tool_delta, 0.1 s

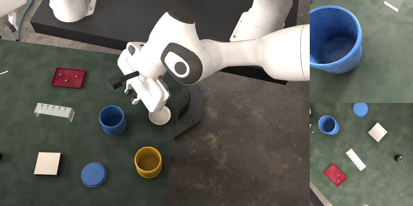R -338 468 400, 9 99 -14, -76 -2 -65, 80. L -90 790 445, -49 82 -30, -52 0 85, 22. Camera 841, -3 88 47, 100 3 0

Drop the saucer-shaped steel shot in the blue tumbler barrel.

R500500500 L498501514500500500500
